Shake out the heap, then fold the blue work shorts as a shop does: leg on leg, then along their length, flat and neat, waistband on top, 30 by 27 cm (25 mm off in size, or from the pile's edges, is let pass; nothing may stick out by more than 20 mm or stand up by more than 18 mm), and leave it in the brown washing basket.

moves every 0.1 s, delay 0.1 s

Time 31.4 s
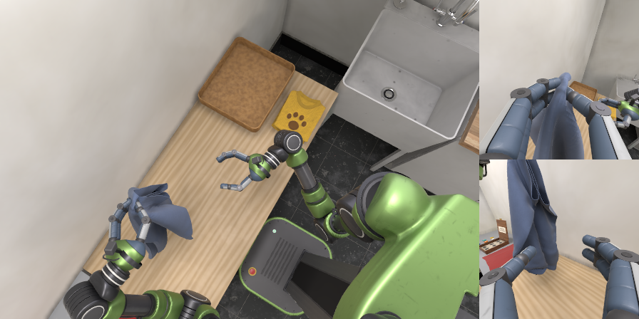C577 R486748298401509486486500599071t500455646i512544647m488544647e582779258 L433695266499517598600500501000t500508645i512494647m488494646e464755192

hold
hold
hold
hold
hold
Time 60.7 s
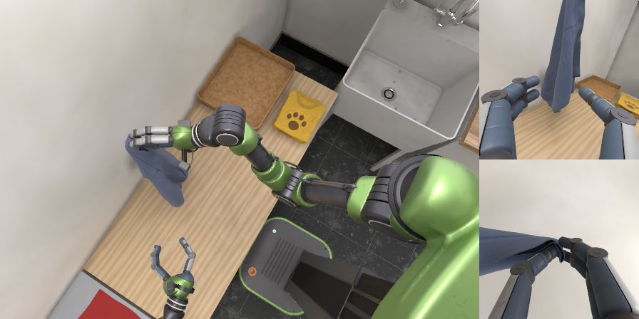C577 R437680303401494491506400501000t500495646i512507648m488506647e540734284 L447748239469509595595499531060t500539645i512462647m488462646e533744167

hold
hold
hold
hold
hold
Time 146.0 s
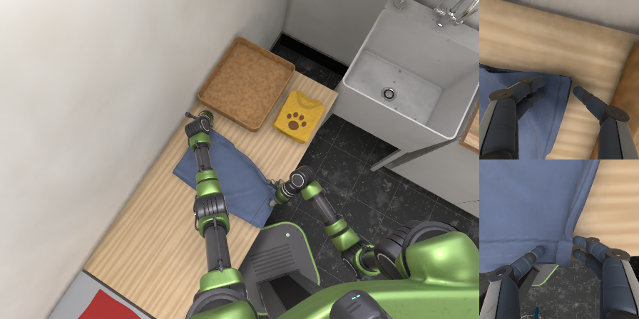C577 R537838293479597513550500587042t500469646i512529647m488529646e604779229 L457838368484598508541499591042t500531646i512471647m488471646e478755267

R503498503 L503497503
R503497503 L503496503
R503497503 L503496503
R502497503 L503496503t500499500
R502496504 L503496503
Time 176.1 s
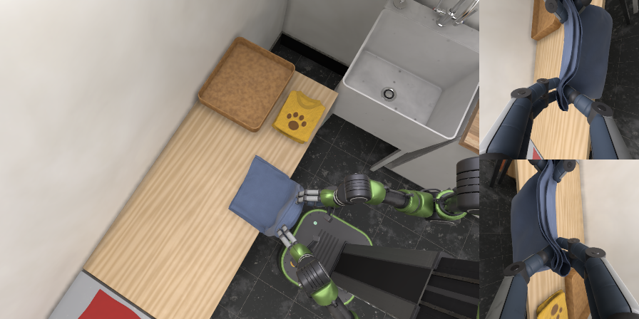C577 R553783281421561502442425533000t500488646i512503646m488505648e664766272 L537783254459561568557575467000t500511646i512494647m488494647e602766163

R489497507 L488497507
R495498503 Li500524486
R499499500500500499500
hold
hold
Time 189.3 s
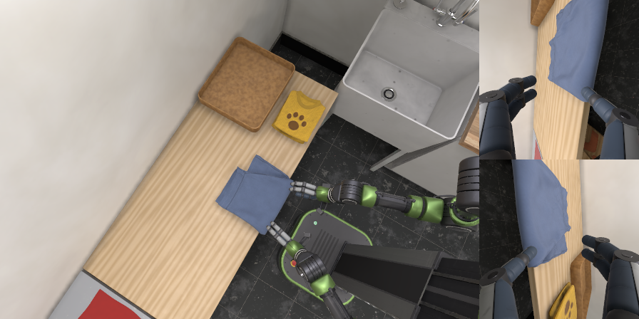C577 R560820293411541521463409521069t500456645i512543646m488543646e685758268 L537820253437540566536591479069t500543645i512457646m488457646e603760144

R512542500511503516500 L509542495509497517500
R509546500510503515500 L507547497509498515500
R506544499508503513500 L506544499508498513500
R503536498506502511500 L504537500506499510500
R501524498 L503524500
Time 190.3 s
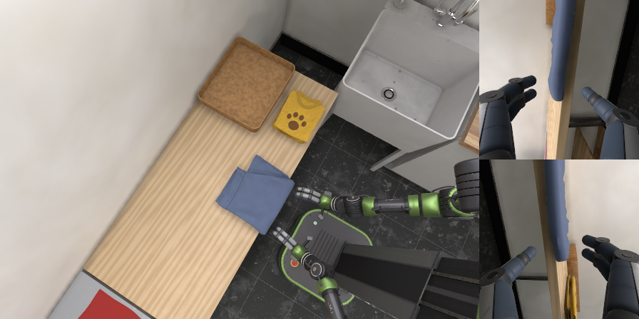C577 R565840293406514530488401507070t500456645i512543646m488543646e682760276 L540840251427514567512599493069t500544645i512457646m488457646e592763147

Rt500501500i500499500m500499500 Lt500499500i500501500m500501500
R498501502t500505500i500496500m500497500 L497500501t500495500i500503500m500503500
R495501504501500501500t500504500 L494501502501500501500t500496500i500504500
R491502507t500505500i500496500m500496500 L490501504t500494500i500505500m500505500
R488502509501500502500t500513498i500490499m500490499 L487502506502499502500t500487498i500511499m500511499
R486503511501500502500t500504500i500495500m500495500 L484502508t500496500i500505500m500505500
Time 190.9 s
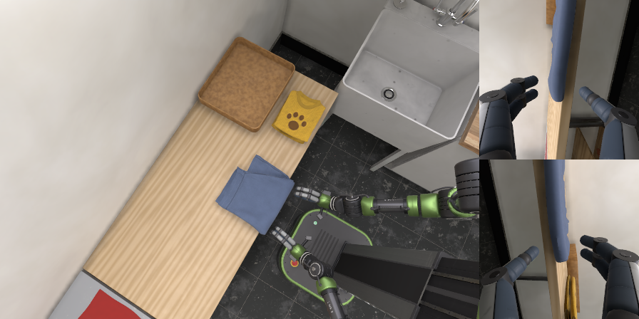C577 R563840294406513530488401506061t500461645i512539646m488539646e679761274 L539841252427513567511599493060t500538645i512462646m488461646e593764149

R484503512501500502500i500499500m500499500 L482502510501499502500t500496500i500504500m500504500
R483502511501500502500i500500501m500499501 L482502510t500503501i500499501m500500501
R484502510t500499501 L483502509
R486501508 L486501508501500501500
R489501507 L489501506
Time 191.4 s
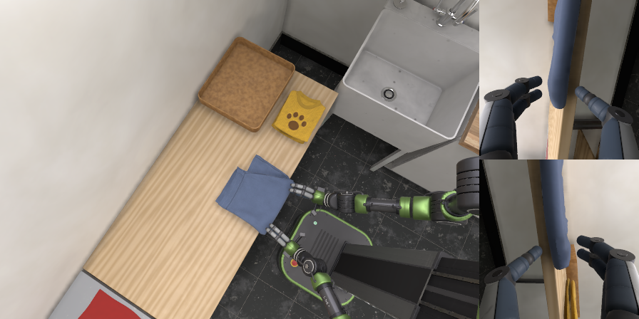C577 R556841298405510530491401505053t500465645i512535647m488534647e673764271 L532841255426511566509599495051t500535645i512466647m488466647e595765156

hold
hold
hold
L500499500
hold
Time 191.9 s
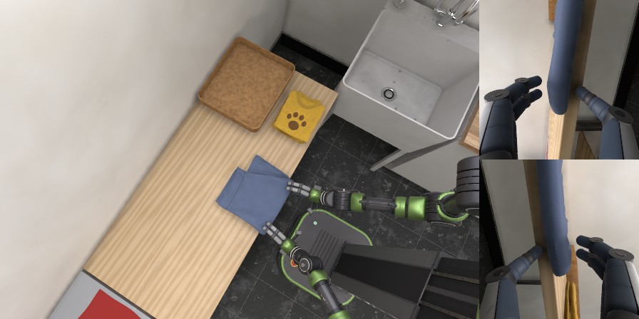C577 R554841300405510530491401505052t500465646i512534647m488534647e671764271 L529841257426510566509599495052t500535645i512465647m488466647e595766157

R500499500
hold
Rt500503500i500497500m500497500 Lt500497500i500503500m500503500
Rt500505499m500496499 Lt500495499i500504499m500504499
Rt500502500m500498500 L500500500t500498500i500503500m500502500
Rt500501500 Lt500495499i500505499m500505499
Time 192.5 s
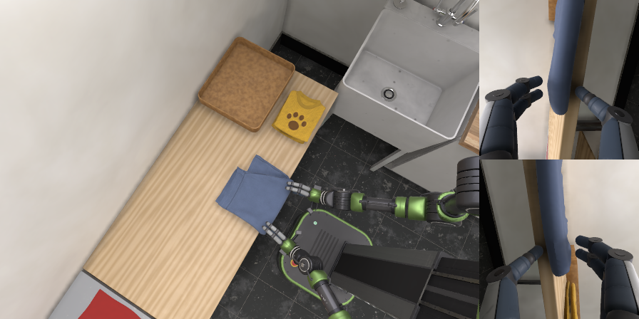C577 R554841300405510530491401505047t500468645i512532647m488531646e671764271 L529841257426510566509599495046t500532645i512468646m488469647e595766157

Rt500502500i500496500m500497500 Lt500498500i500503500m500503500
Rt500505499i500496499 Lt500496500i500503500m500504500
Rt500503500i500497500 Lt500500501m500501501
Rt500506499i500496499m500496499 Lt500496499i500504499m500504499
Rt500502500i500497500m500497500 Lt500498500i500503500m500502500
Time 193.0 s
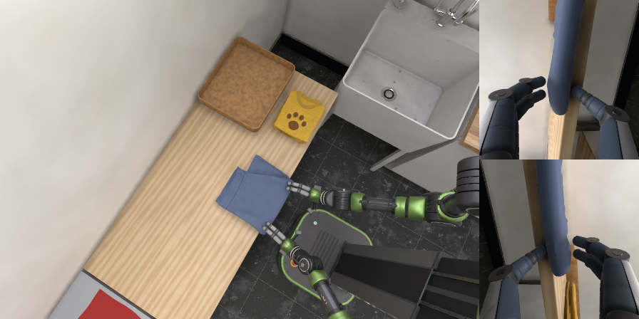C577 R554841300405510530491401505040t500471645i512528646m488528646e671764271 L529841257426510566509599495039t500529645i512472646m488472647e595766157

R499499500t500504499m500497499 Lt500496499m500503499
Rt500509498i500493499m500493499 L500499500t500500501m500500501
Rt500501500i500499500m500499500 Lt500496500i500503500m500504500
Rt500505499i500495499m500496499 Lt500501500i500499500m500499500
Rt500495502i500502501m500503501 Lt500501500i500500501m500499500
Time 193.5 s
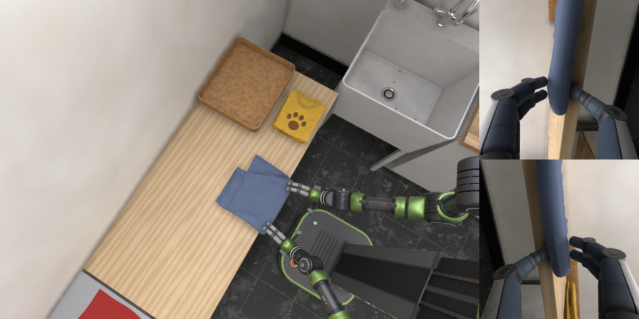C577 R554841300405510530491401505028t500478644i512523646m488523646e671764271 L529841257426510566509599495032t500525645i512475646m488476647e595766157

Rt500499501i500499501m500499501 L500500500t500499500i500502500m500501500
Rt500502500i500498500m500498500 Lt500494499i500504499m500505499
Rt500509497i500493498m500493498 Lt500487496i500510497m500511497
Rt500511497i500492498m500492498 Lt500500501i500501500m500501500
Rt500507498i500495499m500495499 Lt500497500i500503500m500503500
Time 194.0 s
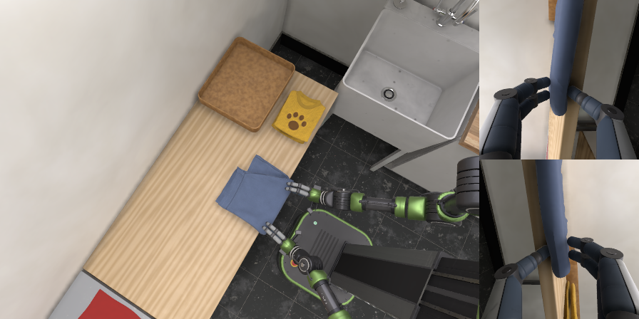C577 R554841300405510530491401505018t500483643i512518645m488519645e671764271 L529841257426510566509599495020t500518643i512481645m488481645e595766157

Rt500501500i500498500m500498500 Lt500494498i500506499m500505499
Rt500500501m500499501 Lt500490497i500508498m500508498
L500499500499500500500t500490497i500509498m500508498
R500499501t500502500i500498500m500498500 Lt500491497i500508498m500508498
Rt500509497i500493498m500492498 Lt500489496i500510497m500510497
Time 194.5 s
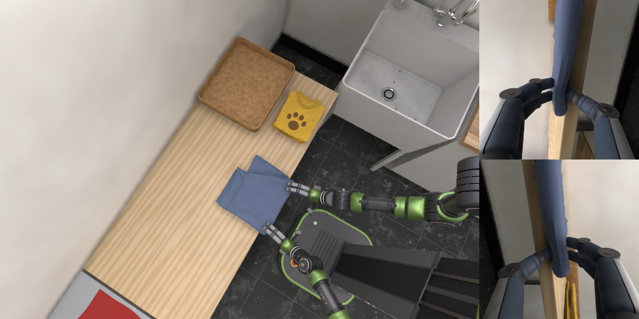C577 R554841300405510530491401505015t500485644i512516645m488517646e671764271 L529841257426510566509599495009t500512642i512487644m488486645e595766157

Rt500513495i500490497m500490497 Lt500491497i500508498
Rt500510496 L500500499t500493498i500506498m500507498
Rt500506498i500494498m500494498 Lt500495499i500504499m500506499
Rt500506498i500494499 Lt500494498i500506498m500507498
Rt500510496i500491497m500492497 L500500500t500489495i500510496m500511496
Rt500514494i500488496m500489496 Lt500485493i500513495m500514495
R500499500t500521488i500482492m500483492 L499499500t500478488i500518492m500519491
Rt500522488m500482492 Lt500478488i500519491m500520491
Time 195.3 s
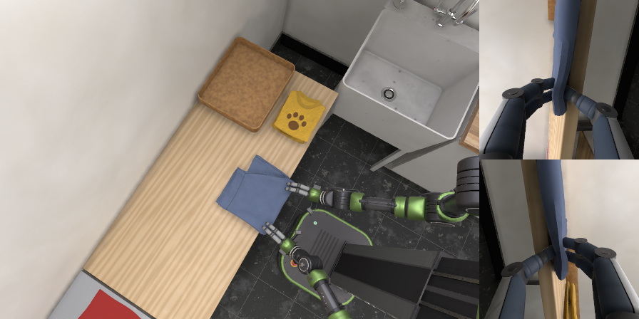C577 R554841300405510530491401505005t500490643i512512645m488512645e671764271 L529841257426510566509599494006t500511642i512488645m488487645e595766158

Ri500481492m500482492
Rt500522488
R500500500m500482492
L500500500
hold
Ri500481491
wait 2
R499495502499500499500 L498496500499500498500
R497491503498500497500 L497491501498500496500
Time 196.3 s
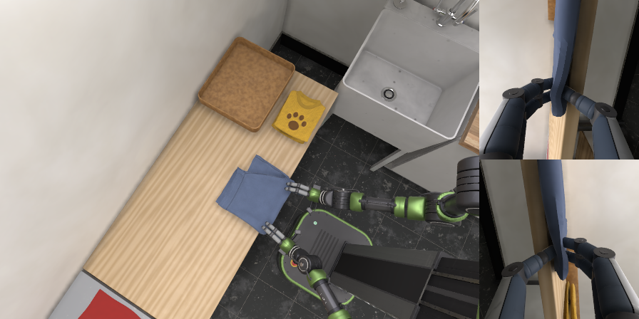C577 R553841300405510530491401505004t500490642i512511645m488511645e671764271 L528841257426510566509599494004t500510642i512488645m488487645e595766158

R494485504497500495500 L493485503497500494500
R492481505496500492500 L491480505496500492500
R489477507495500491500m500482492 L488476507495500491500m500520491
R486474509494500490500 L486473508494501490500
R483472510494500490500 L483472510494501490500
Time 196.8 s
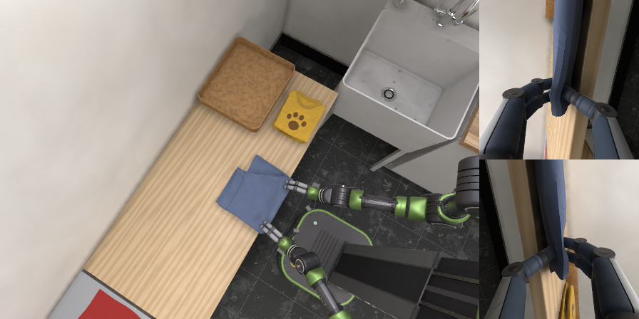C577 R550835302407520530483402510004t500490642i512511645m488511644e672764269 L525835259427520565518598490004t500509642i512488645m488488645e598766157

R480471512494500490500t500523487 L481471512494501490500
R478471513494500490500 L478470513495500490500
R477470514494500490500 L477470514495500490500
R476470515494500490500 L476470515495500490500
R476470515494500490500 L475470515494500491500
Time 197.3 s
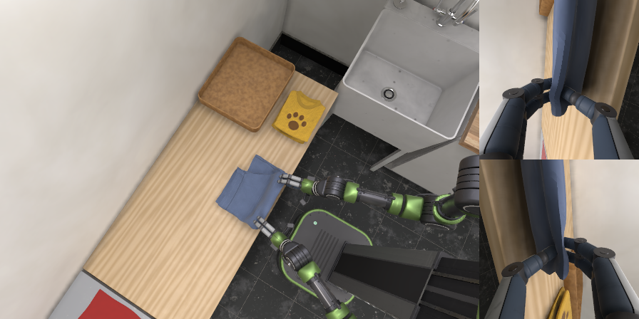C577 R542824307410534528470406518004t500490643i512511645m488511644e665766269 L518825263431535564531593482004t500509642i512488645m488488645e598767164

R476470515495500491500 L476470515494500491500
R476469515495500492500 L476470514495500492500
R477470514496500493500 L476470514496500493500
R477470514496500494500 L477470513497500494500
R478470513497500494500 L477470513497500494500
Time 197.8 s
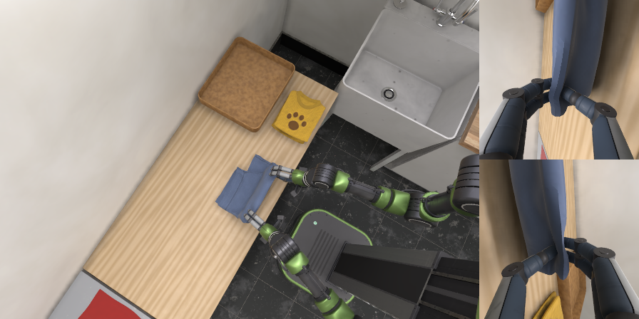C577 R533814312415546525459412524004t500490643i512511645m488511644e652769272 L508814269436547561541588476004t500509642i512488645m488488645e591769174

R478470513497500495500 L478470513497500495500
R478470513497500495500 L477470513497500495500
R478470513497500495500 L478471513497500495500
R479470513497500495500 L478470513497500495500
R479469513498500495500 L479470512497500495500
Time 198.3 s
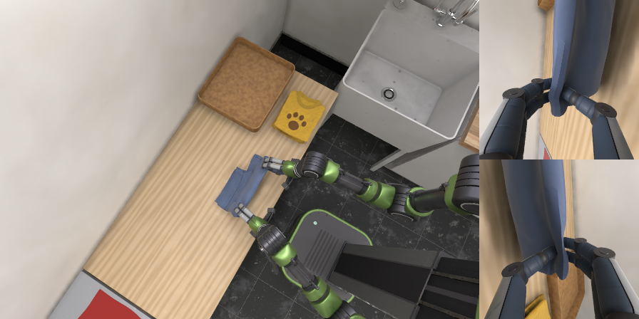C577 R524802317418553523453416527004t500490643i512511645m488511644e639770277 L499803274440554559548584473004t500509642i512488645m488488645e582769185

R481469512498500495500 L480469511497500495500
R481468512498500495500 L481468511497500496500
R483468511498500496500 L482468510498500496500
R483467510498500497500 L483467510498500497500
R485466509498500498500 L484466509
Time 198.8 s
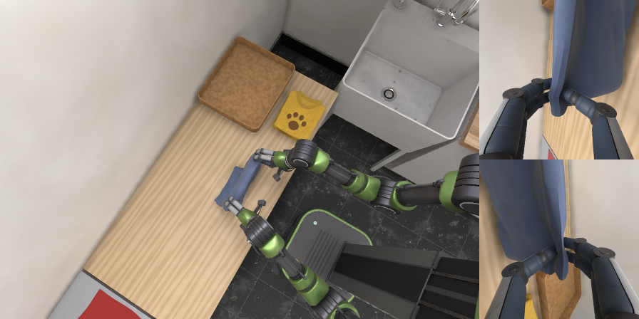C577 R516791322422559521448420530004t500490643i512511645m488511644e625768283 L491791279443559557553579470004t500509642i512488645m488488645e572767195

R485465509498500498500 L485465509498500498500
R487466508499500498500 L486466508
R488468507499500498500 L488468507499500498500
R490473506499500498500 L490473505499500498500
R493477505 L493478504
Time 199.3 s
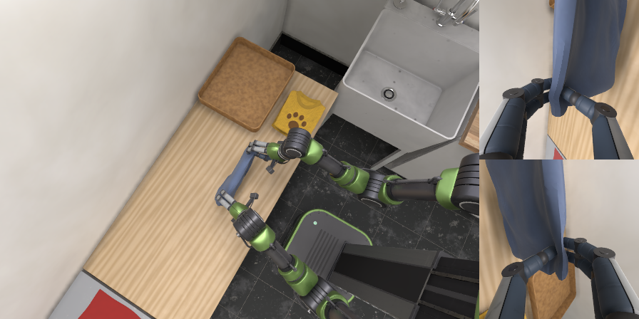C577 R510778325424562520446422532004t500490643i512511645m488511644e614765288 L485779282445562556555577468004t500509642i512489645m488488645e563764203

R496485503 L496485502
hold
hold
hold
hold
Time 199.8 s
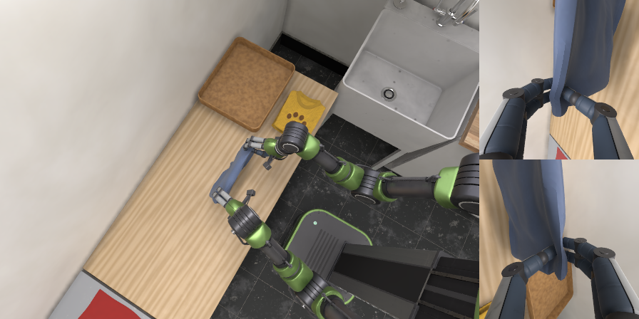C577 R508774326424562519445423532004t500490643i512511645m488511644e611764290 L483774283446563555556576468004t500509642i512488645m488488645e561763205

hold
R501497499 L500497499
R501491499e498491501 L500491499e498491501
R501481499e498482501 L501482499e498482501
R501473499e498474501 L501473499e498474501
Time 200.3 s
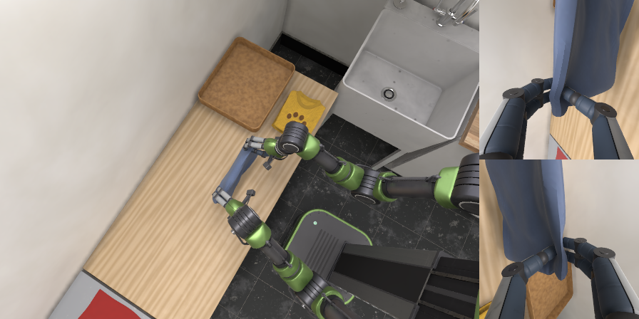C577 R508773326424562519445423532004t500490643i512511645m488511644e611762290 L483773283446563555556576468004t500509642i512489645m488488645e560761205

R502469499e498471501 L502468499e498471501
R502470499e498471501 L501470498e498471501
R502476500e499474501 L501476499e499474500
R501485500
L501493499
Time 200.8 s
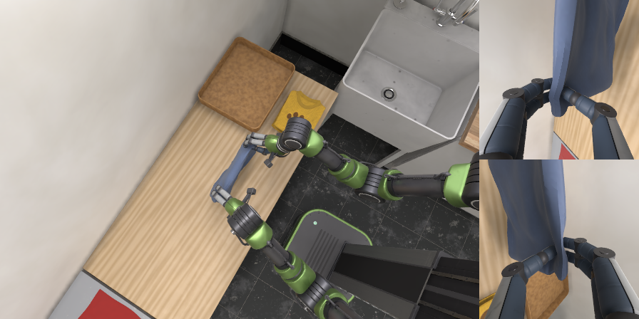C577 R508762326424562519445423532004t500490643i512511645m488511644e611752290 L483762283446563555556577468004t500509642i512489645m488488645e560751205

hold
hold
hold
hold
hold
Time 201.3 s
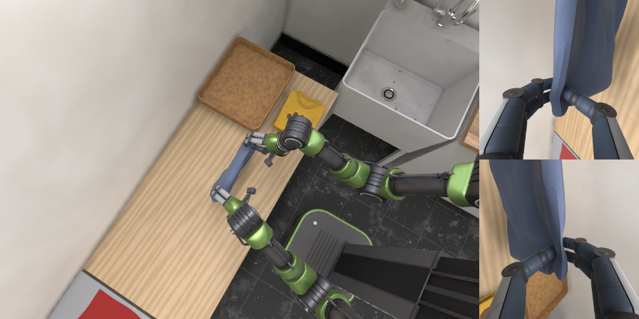C577 R508761326424562519445423532004t500490643i512511645m488511644e611752290 L483762283446563555556577468004t500509642i512489645m488488645e561751205

hold
hold
hold
hold
hold
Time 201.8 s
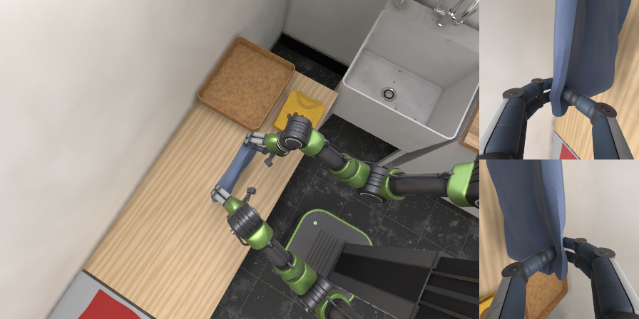C577 R508761326424562519445423532004t500490643i512511645m488511644e611752290 L483762283446563555556577468004t500509642i512489645m488488645e561751205

hold
hold
hold
hold
hold
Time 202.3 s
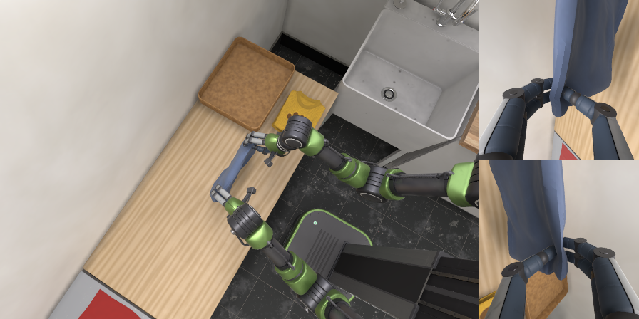C577 R508761326424562519445423532004t500490643i512511645m488511644e611752290 L483762283446563555556577468004t500509642i512489645m488488645e561751205

hold
hold
hold
hold
hold
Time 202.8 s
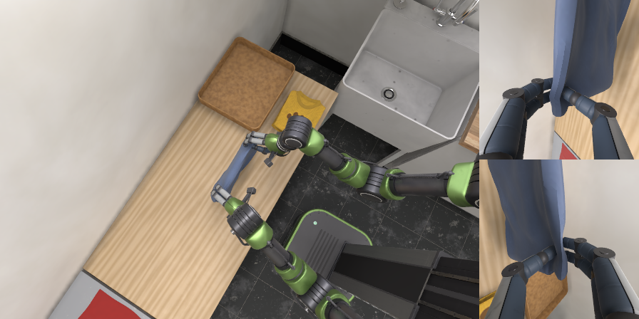C577 R508761326424562519445423532004t500490643i512511645m488511644e611752290 L483762283446563555556577468004t500509642i512489645m488488645e561751205

hold
hold
hold
hold
hold
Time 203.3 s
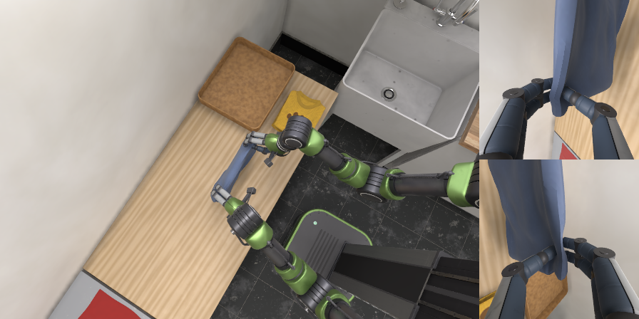C577 R508761326424562519445423532004t500490643i512511645m488511644e611752290 L483762283446563555556577468004t500509642i512489645m488488645e561751205

hold
hold
B502496500
B505488500
B509478500
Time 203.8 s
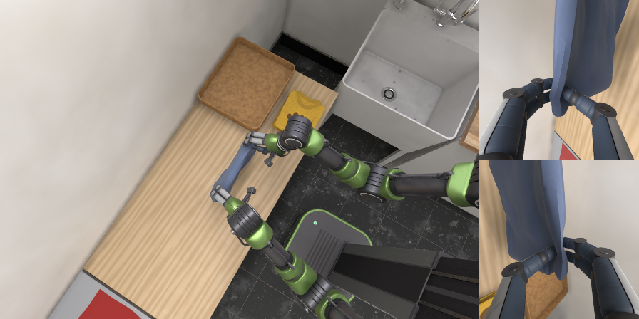C577 R508761327424562520445423532004t500490643i512511645m488511644e612752292 L483761284446563556556577468004t500509642i512489645m488488645e561751207

B513469501
B517460501
B520453501
B522447500
B524442500
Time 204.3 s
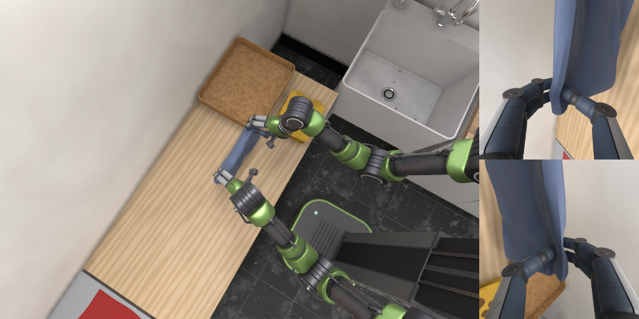C577 R510761347424562519445423532004t500490643i512511645m488511644e614752314 L486762304445563555556577468004t500509642i512489645m488488645e563751229

B526437501
B528435501
B528433501
B528433500
B528433501
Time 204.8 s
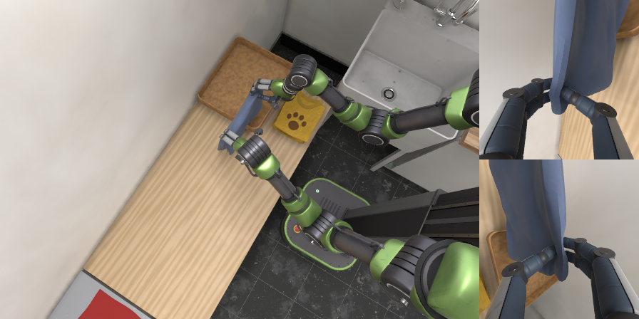C577 R515761382424562519445423532004t500490643i512511645m488511644e619752350 L490762339445563555556577468004t500509642i512489645m488488645e568751265

B528436501
B526440501
B523445500
B521450501
B518457501
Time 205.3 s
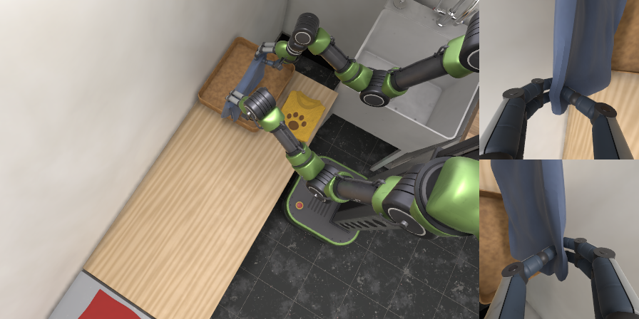C577 R518761417424562519445423532004t500490643i512511645m488511644e622752383 L494762373445563555556576468004t500509642i512489645m488488645e572751297

B515465501
B511474500
L500499496 B507482500
hold
hold
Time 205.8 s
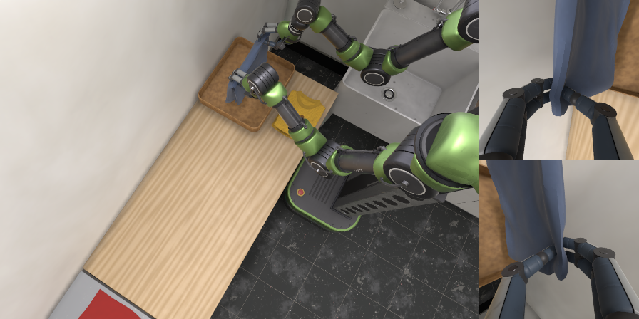C577 R520761432424562519445423532004t500490643i512511645m488511644e624752396 L496762389445563555556576468004t500509642i512489645m488488645e574751310

hold
hold
hold
hold
hold
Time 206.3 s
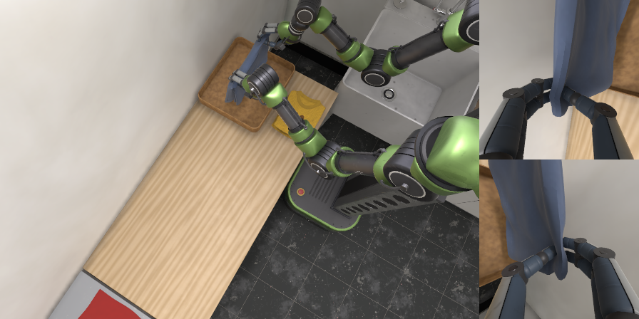C577 R520761431424562519444423531004t500490643i512511645m488511644e624752395 L495762387445563555556577468004t500509642i512489645m488488645e574751310

hold
hold
hold
hold
hold
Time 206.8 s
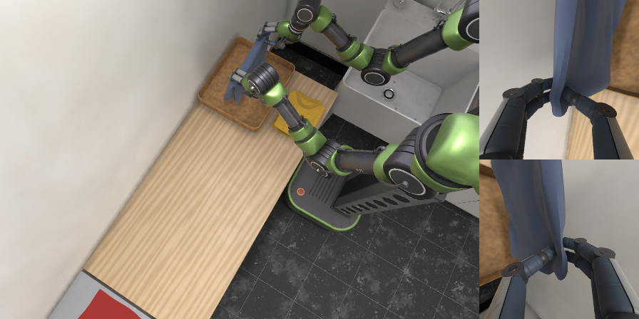C577 R520761431424562519445423532004t500490643i512511645m488511644e624752396 L496762388445563555556577468004t500509642i512489645m488488645e574751310

hold
hold
hold
hold
hold
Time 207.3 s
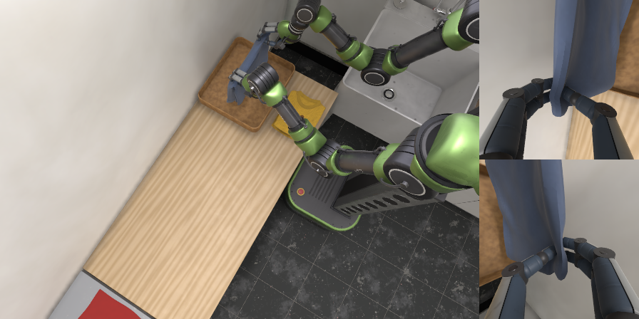C577 R520761431424562519445423532004t500490643i512511645m488511644e624752396 L496762388445563555556577468004t500509642i512489645m488488645e574751310

hold
hold
hold
hold
hold
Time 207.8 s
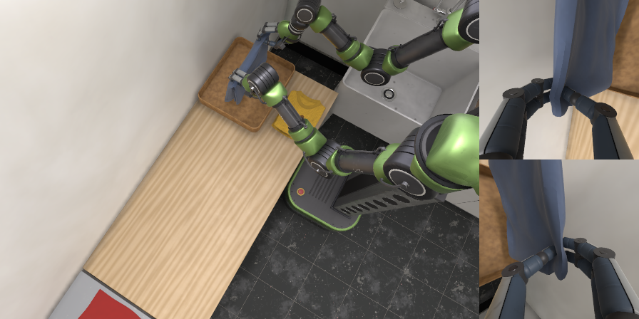C577 R520761431424562519445423532004t500490643i512511645m488511644e624752396 L496762388445563555556577468004t500509642i512489645m488488645e574751310

L501499499
R501499499
R500500501 L500500501
R498502504 L498502504
R495505508 L495505508
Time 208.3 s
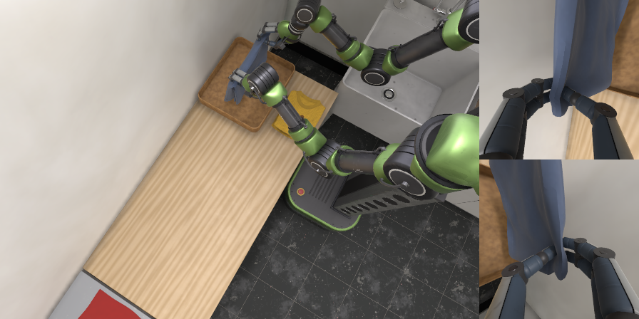C577 R520761431424562519444423532004t500490643i512511645m488511644e624751396 L495762388445563555556577468004t500509642i512489645m488488645e573751310

R492508512500500499500 L492507511500500499500
R490510515 L489509514499500499500
R488511517499500499500 L487510517
R487512518499500499500 L486511518499500499500
R486512518499501499500 L486512518
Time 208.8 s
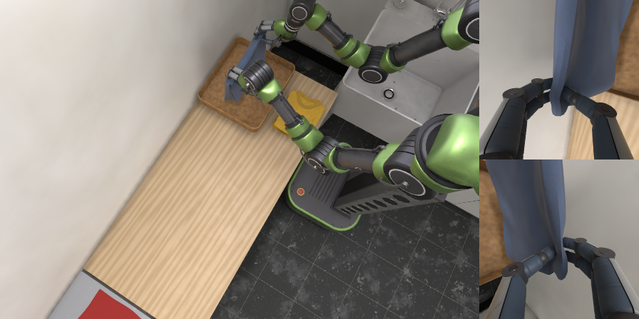C577 R516765437425563518444424532004t500490643i512511645m488511644e620750399 L491765394446564554557576468004t500509642i512489645m488488645e570748314

R486512518 L486512517500501499500
R486512518500501499500 L486512517500501499500
R486512517500500498500 L485511516
R485512517 L485512516499500499500
R485512517499500498500 L484512516499500499500
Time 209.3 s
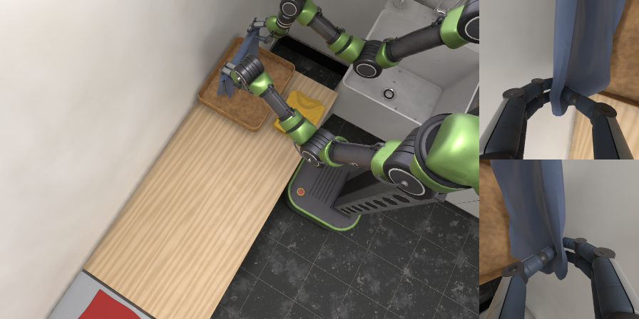C577 R510771444426565518443425533004t500490643i512511645m488511644e614747402 L485770401447565555558575467004t500509642i512489645m488488645e565745319

R484512517 L484512516499500499500
R484512517499500499500 L484512516499500498500
R484512516499500499500 L484511516
R485511515499500499500 L484511515
R486510514499500498500 L485511513499500499500
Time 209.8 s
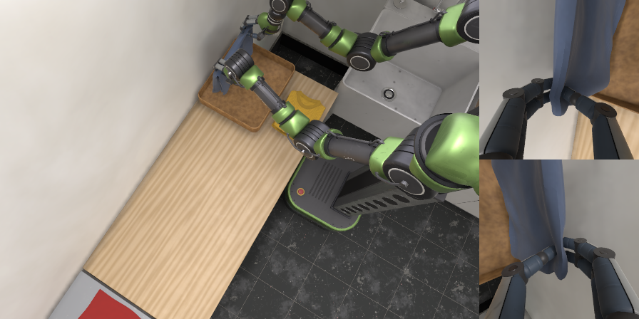C577 R503776451427566517441427534004t500490643i512511645m488511644e608742407 L478776408448567553559573466004t500509642i512489645m488488645e558739325

R488509512 L487509511
R490507510 L490507509499500499500
R494505506 L494504505500500499500
R497501503 L497501502
hold
